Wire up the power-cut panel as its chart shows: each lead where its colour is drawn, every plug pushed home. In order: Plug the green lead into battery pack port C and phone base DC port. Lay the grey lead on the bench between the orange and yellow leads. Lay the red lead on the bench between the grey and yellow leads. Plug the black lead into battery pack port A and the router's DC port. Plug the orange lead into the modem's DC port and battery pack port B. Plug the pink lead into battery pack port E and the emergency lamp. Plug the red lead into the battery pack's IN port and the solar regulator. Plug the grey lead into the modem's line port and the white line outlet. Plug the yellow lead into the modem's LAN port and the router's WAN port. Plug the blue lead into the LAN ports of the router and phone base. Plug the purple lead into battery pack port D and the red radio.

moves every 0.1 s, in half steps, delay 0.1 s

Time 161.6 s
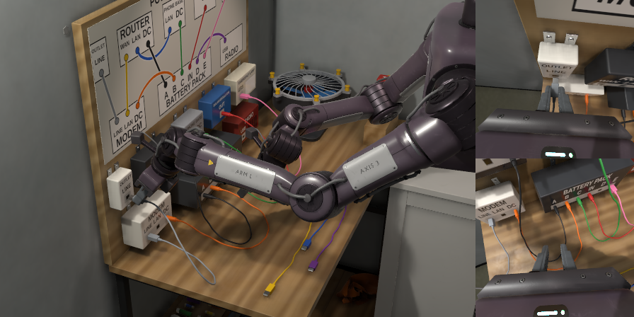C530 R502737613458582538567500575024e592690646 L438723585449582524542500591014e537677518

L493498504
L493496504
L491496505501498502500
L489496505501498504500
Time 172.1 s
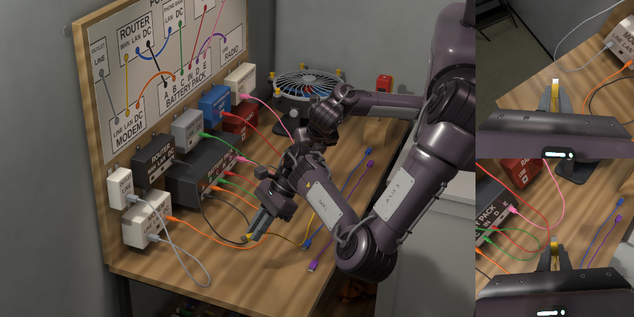C530 R545735659486582555597500525014e634698650 L505739569447582477460500591014e557693494

R428468446499464502500e442506488 L460480514502532501500
R430466445498464501500 L462478513500534500500
R430466445500464500500 L462478513500534500500
R432468445500464500500 L463480515500534500500
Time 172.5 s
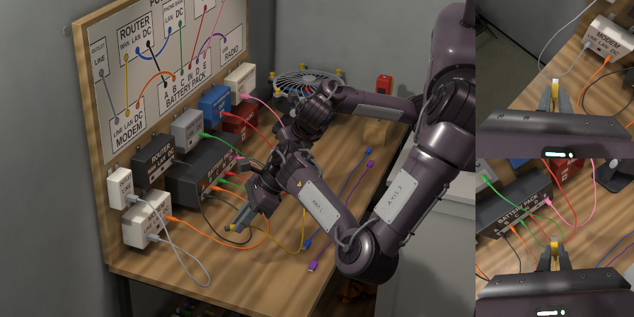C530 R527727645470582548585500553014e622699647 L495734572443582493487500599014e557692492

R435468448500466500500 L464480513500532500500
R440470451498468501500 L470482511500528500500e500502508
R456476463499476502500 L478486509501522502500
R474484476501486502500 L485488506502514501500
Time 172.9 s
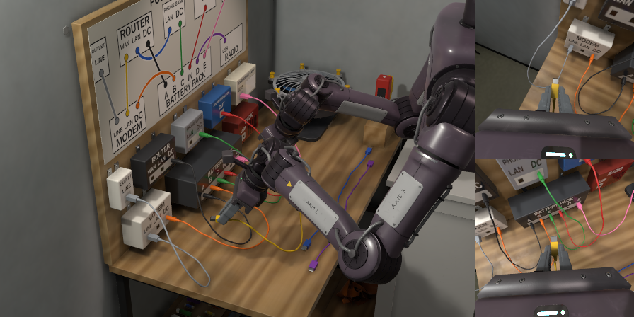C530 R512721634458582539568500573014e610699643 L487731575443582507512500599014e559693493

R489492491500494500500
R499496498
L502498499
hold
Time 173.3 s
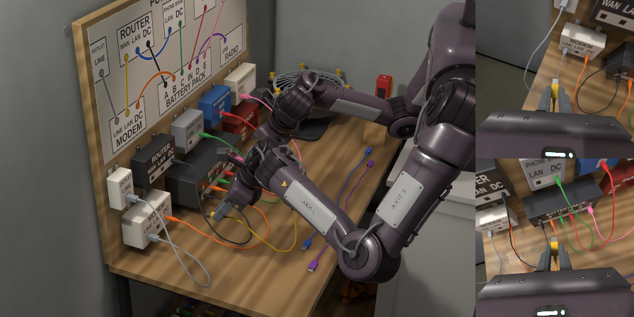C530 R508719631456582536563500578014e606698642 L485729576443582511518499598014e559693493

hold
hold
L501498502
R502498501
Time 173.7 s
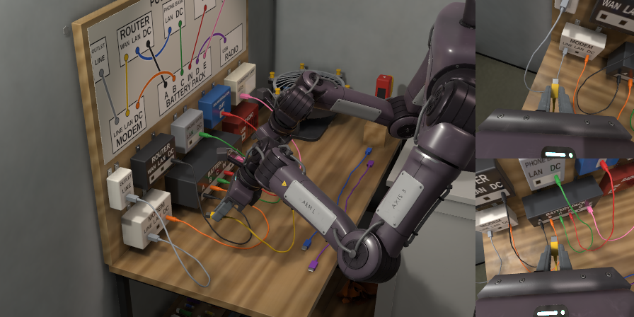C530 R509719631456582536563500577014e606698642 L485729576443582511518499598014e559693493

hold
hold
hold
R502504499e494502502 L502502499
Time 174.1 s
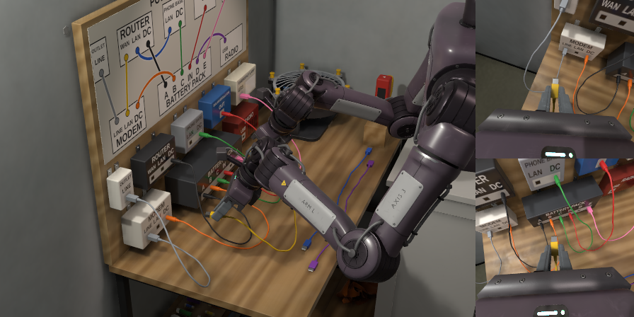C530 R509719631456582536563500577014e606698642 L484729577443582511518499598014e558693493

R502518499e494516502 L502516499e498518507
R502532499e495532504 L502532499e497534505
R502542499e495538506 L502542499e497540503
R502544499e496536507 L502544499e497540503
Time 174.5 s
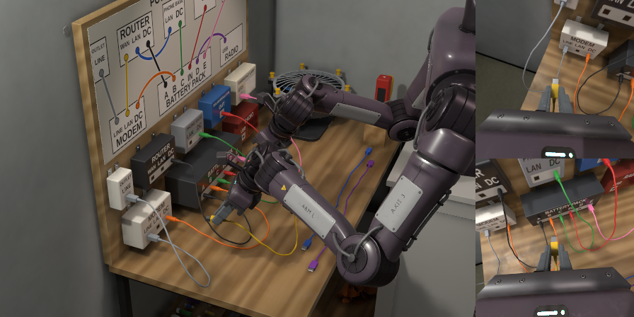C530 R509723631456582536563500577014e606702642 L485733576443582511518499598014e558697493

R502538499e496538501 L502538499e497540505
R502522499e496534493 L504524499e500536506
Re494516493
R504498499
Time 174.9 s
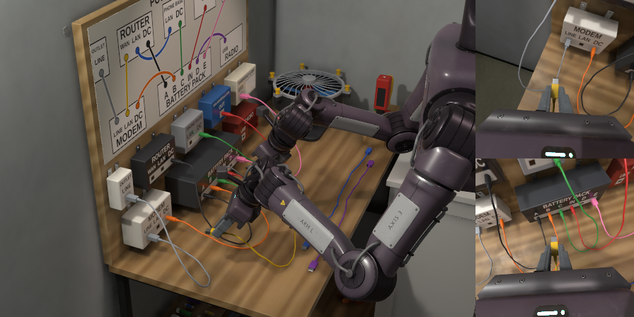C530 R508731631456582536563500577014e606710642 L484742576443582511518499598014e558706493

hold
hold
hold
R498498499500496500500 L493504506498502501500
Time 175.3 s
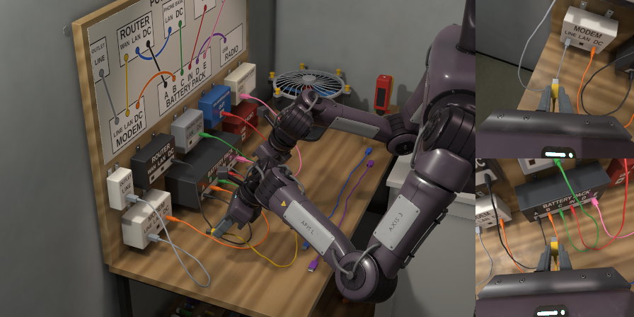C530 R509731631456582536563500577014e606711642 L485742576443582511518499598014e558706493

R494498495500494500500 L483508513498506501500
R490496493500492500500 L468516526500510500500
R485496490501488502500 L457524538500512500500
R480494489501486502500 L451528546500514500500
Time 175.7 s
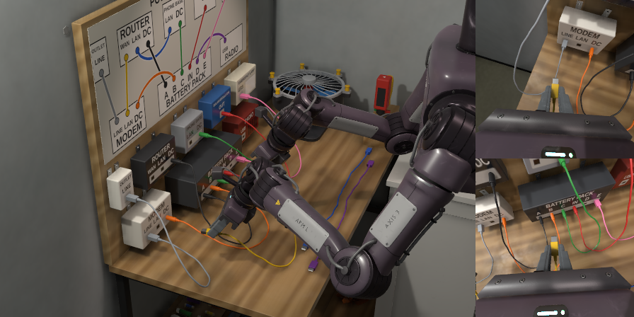C530 R507731630454582534560500580014e605710642 L480744580444582513522500598014e555704496

R481494491500486500500 L448530549500514500500
R480492487500484500500 L446530549500516500500
R480492487500484500500 L445530547500516500500
R480494489500486500500 L449528546500514500500
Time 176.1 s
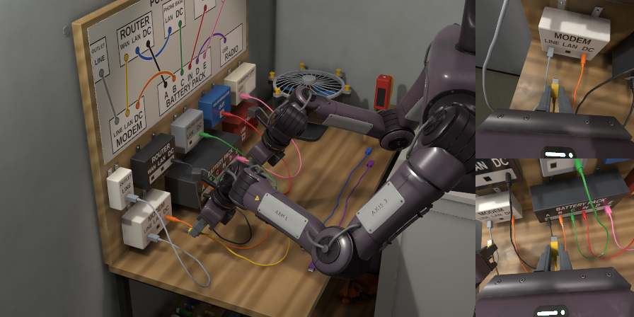C530 R503730629451582530552500585014e602708644 L470750589445582517530500595014e547700506

R483494490500488500500 L455524540500514500500
R490494493501490502500 L467518530500510500500
R494496493499494502500 L480510518502506501500
L494502508
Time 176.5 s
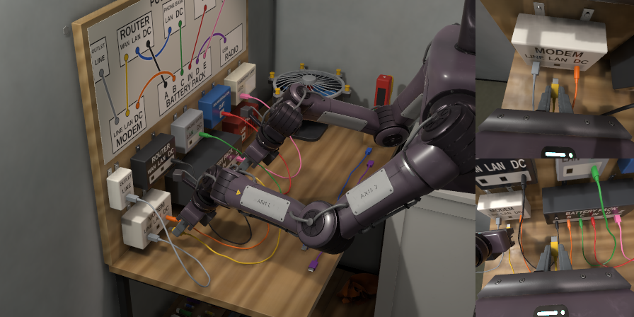C530 R498729626448582524543500591014e599706646 L458757599448582522541501591014e542694518

R501496498 L501498502500502500500
hold
hold
hold
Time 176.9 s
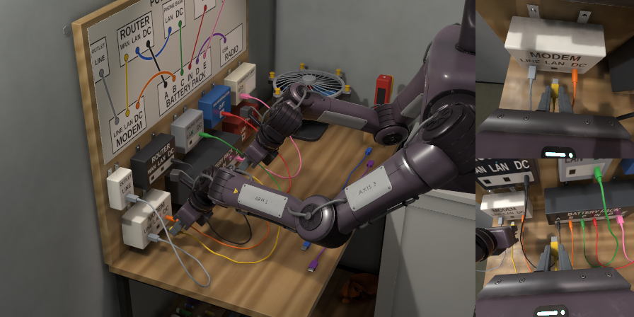C530 R497729626447582523542501591014e599706646 L457758600448582524542500591014e541693520

hold
L503498497
hold
L503498497
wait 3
L496496499
L492496500
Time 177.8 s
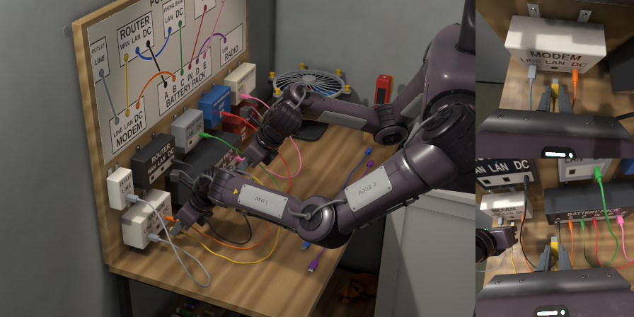C530 R497729626447582524542501591014e599706646 L457758600448582524542500591014e542693519

L492494500
L494496500
L492494500
L492494500502498499500
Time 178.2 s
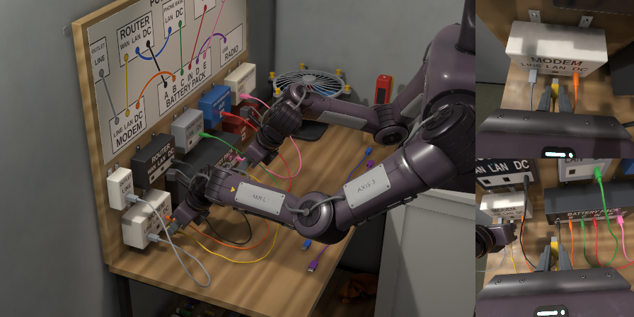C530 R497729626447582524542501591014e599706646 L454757601448582524542500591014e541692521

L492496502
L493498504500500500500
L492498502
L492498502
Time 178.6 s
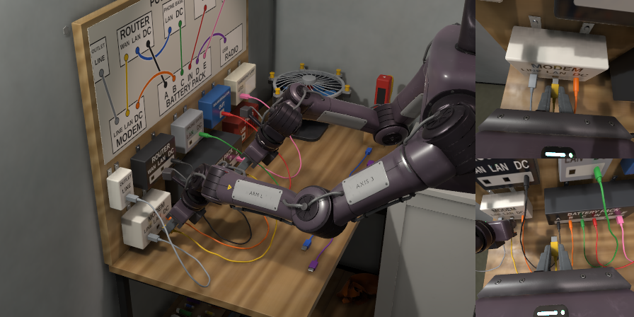C530 R497729626447582524542501591014e599706646 L452757601449582524542500591014e540690524

L494496502
L494496502
L490496503
L489496505501500504500
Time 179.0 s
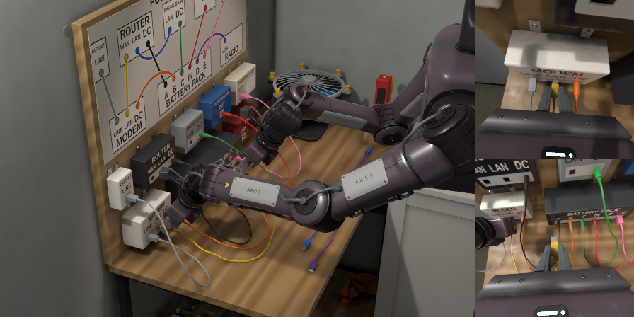C530 R498729626447582524542501591014e599706646 L450757602449583524542500591014e539689526

L487496506
L487494506503500503500
L485494506
L483494507
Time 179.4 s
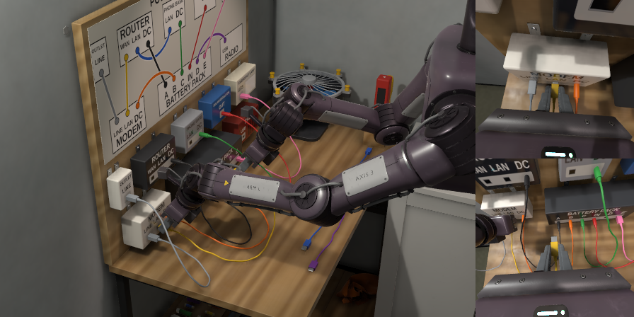C530 R498729626447582524542501591014e599706646 L449757603448582524542500591014e539687529

R500500500
hold
hold
L498494501
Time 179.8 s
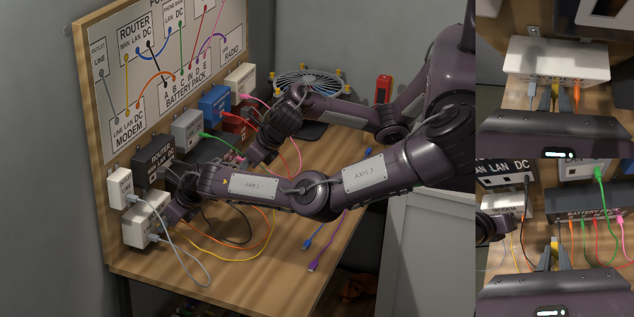C530 R498729626447582524542501591014e599706647 L448757603449582524542500591014e538686531

L504494499503500503510
L506494498
hold
L504494499
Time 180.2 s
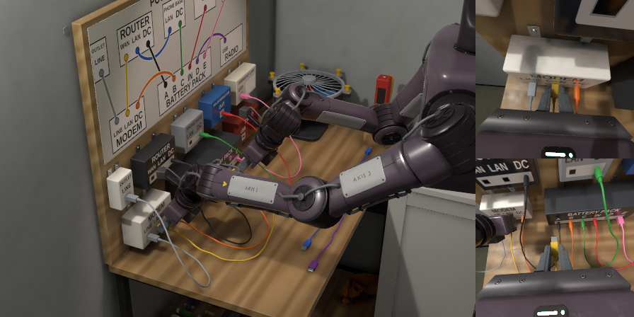C530 R497730626447582524542501591014e599706647 L448757603448582524542500591014e539687528

L504494499501500502500
hold
hold
L508494493
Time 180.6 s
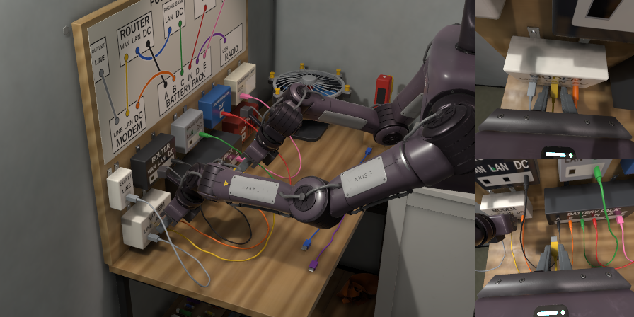C530 R498729626447582524542501591014e599706647 L449757603447581525542500591024e539688528

L516486491
L529472485e500514463
L542462479e504518449
L557462473
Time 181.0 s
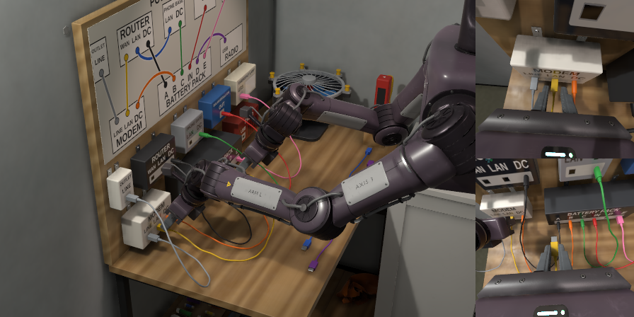C530 R497729626447582524542501591014e599706646 L452754602447581525542500591024e539690522

L568460468
L579462462
L584462459
R500496494 L578466452
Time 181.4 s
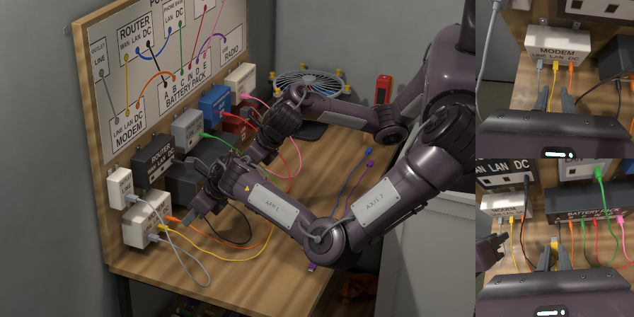C530 R497729626447582524542501591014e599706646 L468744594447581525542500591024e545698508

R496494487502500499500 L561472445
R486492473 L532480430
R478490459 L506486415e523506450
R475488449 L487492406
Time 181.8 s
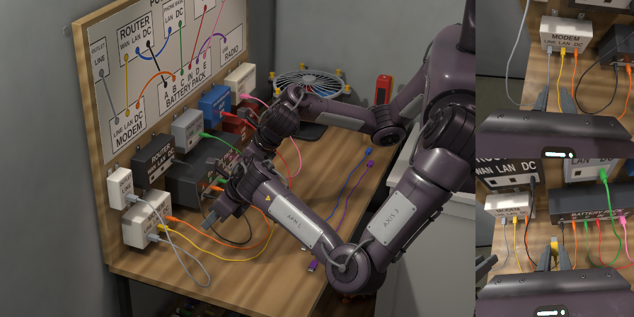C530 R495728622448582524542500591014e596706645 L479739580447581525542500591024e554704496

R471486444 L476494403
R471486444 L473494400
R472486446 L475492401
R471488450 L477492407498498501500
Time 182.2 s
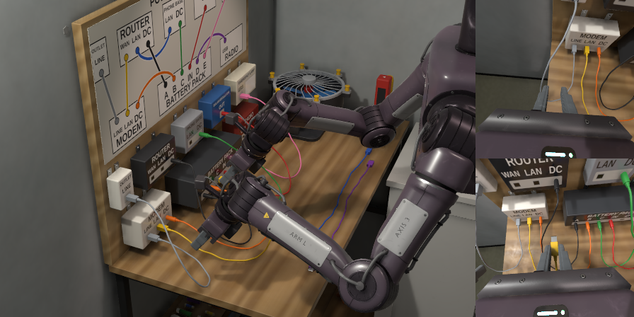C530 R488726610448582524542500591014e588703639 L474738559447581525542499591024e558703484

R464488456e450466477 L478494417498496501500
R452490472e444456485 L485496440499490498500e501486475
R440492488499498498500 L491496461499484498500
R428496502 L494496481500478500500
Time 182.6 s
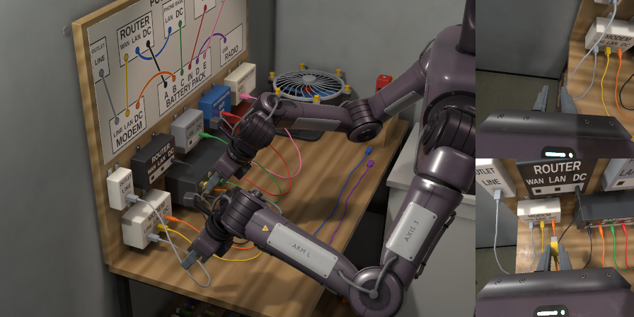C530 R480724601448582525542499591014e577697634 L470737544447582523539500592024e560700475

R423498508 L501498496500476500500
R424498512499500502500 L502496499498476501500
R430496510 L503496497498476501500
R448496509 L504498499500482500500
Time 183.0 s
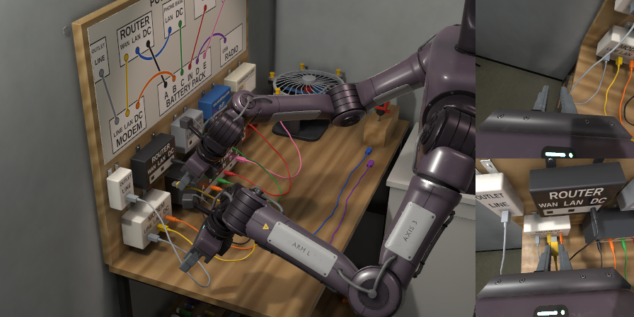C530 R461724603449582525542499591014e566684632 L468737541444582511520500598024e561701477

R470496505 L504498499500490500500
R488496503
L502498501501498502500
hold
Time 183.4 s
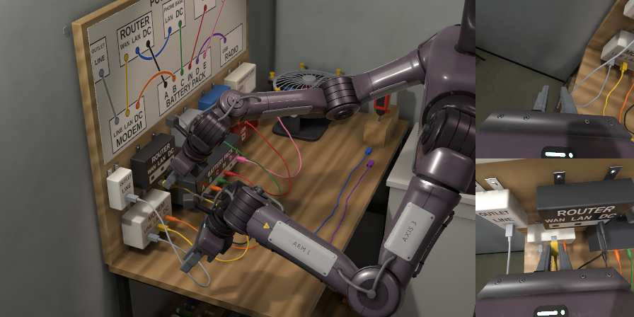C530 R454724603448582524541499591014e562678629 L468737540443582508513500599024e561702479

hold
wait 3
R505498503 L503496503
hold
hold
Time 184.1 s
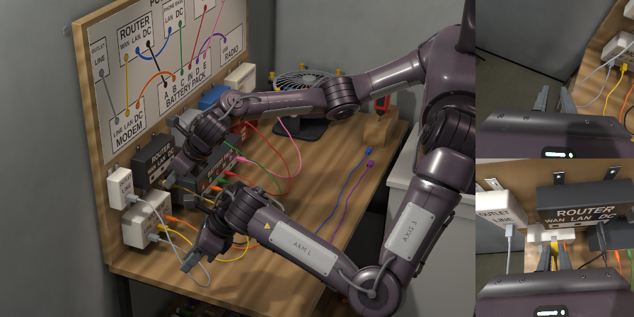C530 R455724604448582524541499591014e562678629 L468737540443582508513500599024e561702478

hold
hold
R501498504
R498496507 L502498501
R494496508
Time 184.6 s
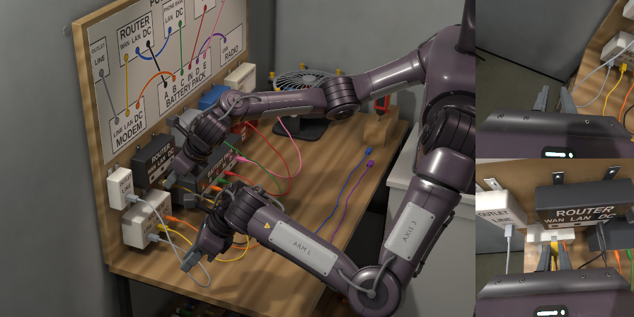C530 R454724604448582524541499591014e562678629 L468737541443582508513500599024e561702478

R495496510
R496496509
R496494507498500501500
R494496508
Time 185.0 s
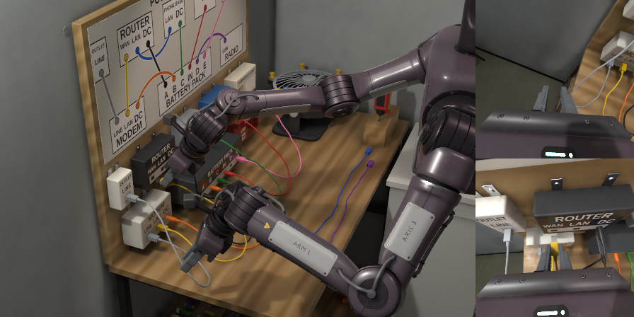C530 R452723606448582524541499591014e561676629 L468737541443582508513500599024e561702478

R494498508
R495498506
R495496504
R493496506
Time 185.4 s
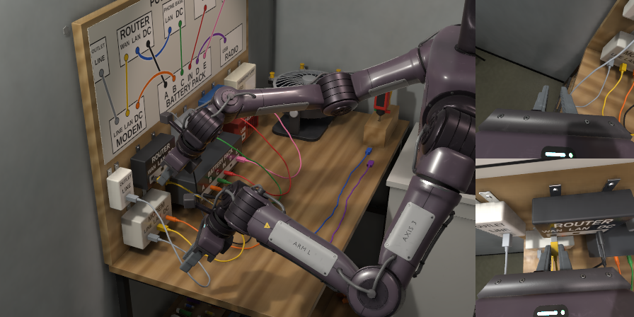C530 R450723607448582524542500591014e560674628 L468737541443582508513500599024e561702478

R494498508
R492498509501502502500
R490498509
R490498509501500504500
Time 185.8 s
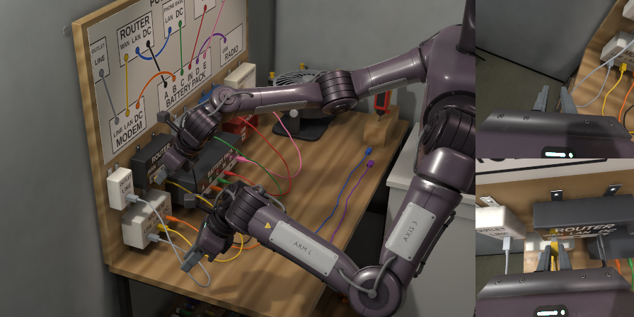C530 R449723607448582524541500591014e559672626 L469737540443582508513500599024e561702478

R488498510
R484496511
R482496511
hold
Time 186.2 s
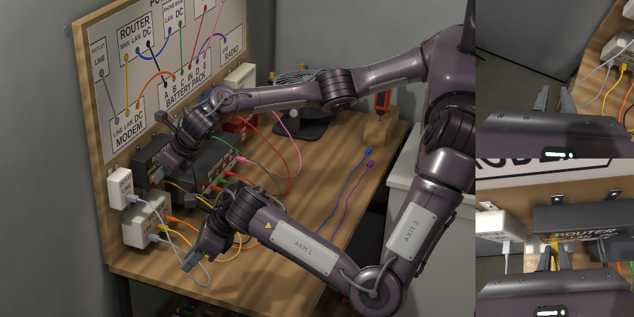C530 R447723608448582524542500591014e558670625 L469736540443582508513500599024e561702479

hold
hold
hold
R497498505
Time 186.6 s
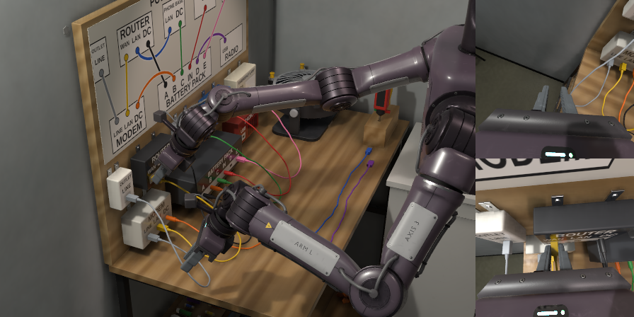C530 R447723608449582524541499591014e558670624 L469736540443582508513500599024e561702479

R503498503502500506510
R505498503e503502510
hold
hold
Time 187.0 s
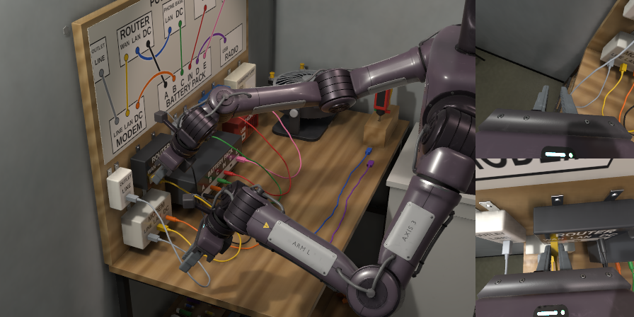C530 R447723608448582524541499591014e558671626 L468737541443582508513500599024e561702479

hold
R504498501
R506496500
R512490497
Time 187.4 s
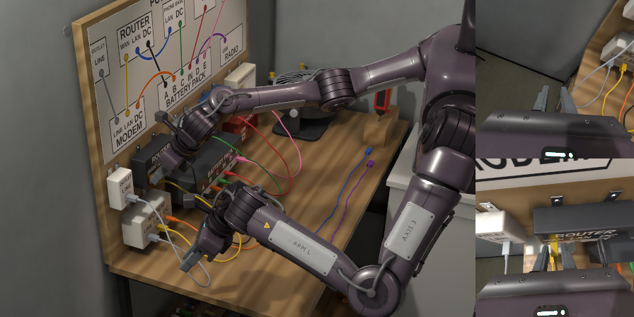C530 R447723608447581525541500591024e558671626 L468737541443582508513500599024e561702478

R521484494
R534474488
R547468484
R565476481498502501500 L507500502500498500500
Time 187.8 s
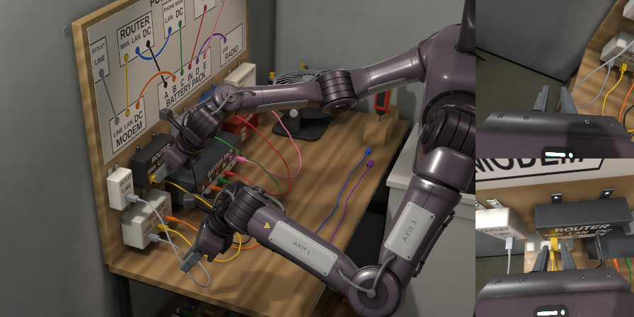C530 R451720607447581525541500591024e560674629 L468737541443582508513500599024e561702478

R580490487500506500500 L511502503500494500500
R586508508499510498500 L521504506500488500500
R590522530499514498500 L528508511500482500500
R591534548499518498500 L535512513500478500500
